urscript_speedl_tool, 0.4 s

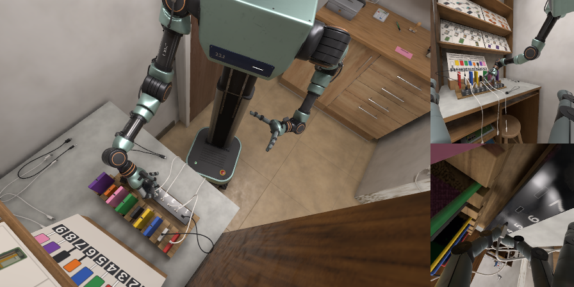R -154 909 183, 54 75 -38, 11 39 92, 47, tips 0 -10 144, 12 104 128, -12 5 141. L 297 801 465, -94 -20 -27, -29 5 96, 126, tips 0 96 132, 12 -103 128, -12 -103 128. Base. Camera 1848, 11 90 43, 99 -12 0

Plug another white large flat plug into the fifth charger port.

speedl(in_tool([0.002, 0.002, -0.002, 0.00, 0.00, 0.00]), a=5) # right
rq_move(190) # right
set_thumb([0.000, 0.000, 0.000]) # right
set_index([0.000, 0.000, 0.000]) # right
set_middle([0.000, 0.000, 0.000]) # right
speedl(in_tool([0.000, 0.000, 0.000, 0.00, 0.00, 0.00]), a=5) # left
rq_move(0) # left
set_thumb([0.000, 0.000, 0.000]) # left
set_index([0.000, 0.000, 0.000]) # left
set_middle([0.000, 0.000, 0.000]) # left
set_base([0.000, 0.000, 0.000])
